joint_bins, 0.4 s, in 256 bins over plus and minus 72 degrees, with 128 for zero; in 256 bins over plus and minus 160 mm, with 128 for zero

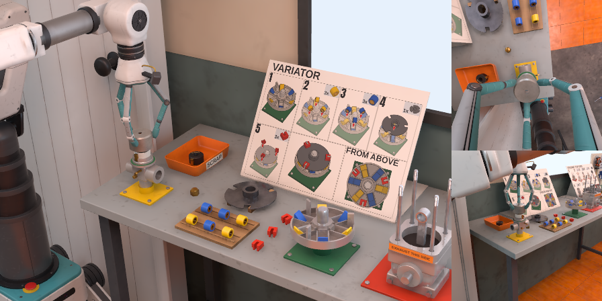R joints 111 16 -91 111 105 -88 -141, 493 81 157, -1 0 -100, -58 -82 0, 52, tips 0 -32 199, 28 16 199, -28 17 199. Torso joints 270. Camera 1702 -989 952, -58 66 -47, 77 64 -5

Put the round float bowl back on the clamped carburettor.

126 128 124 129 125 132 129 54 128 128 128 128 128 128 129 128 129 129
